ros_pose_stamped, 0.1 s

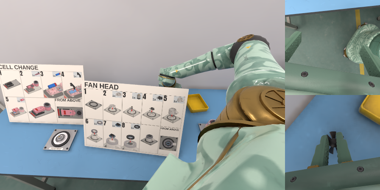R 377 -598 56, 5 -48 -87, -100 -9 0, 15. L 411 172 221, 20 -39 -90, -93 -36 -5, 110. Base. Head -48 44. Camera 126 -61 584, 48 -53 -69, -74 -67 0
right_pose: {position: {x: 0.3769, y: -0.5979, z: 0.0555}, orientation: {x: 0.713, y: -0.655, z: 0.187, w: 0.168}}
right_gripper: {position: 0.0153}
left_pose: {position: {x: 0.4107, y: 0.1720, z: 0.2213}, orientation: {x: 0.801, y: -0.555, z: 0.196, w: 0.106}}
left_gripper: {position: 0.1100}
base: {forward: 0.0000, left: 0.0000, turn_left: 0.000}
head: {pan: -0.837, tilt: 0.768}

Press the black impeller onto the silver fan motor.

right_pose: {position: {x: 0.3987, y: -0.5735, z: 0.0982}, orientation: {x: 0.730, y: -0.640, z: 0.181, w: 0.156}}
right_gripper: {position: 0.0000}
left_pose: {position: {x: 0.4106, y: 0.1723, z: 0.2213}, orientation: {x: 0.801, y: -0.555, z: 0.196, w: 0.106}}
head: {pan: -0.834, tilt: 0.768}
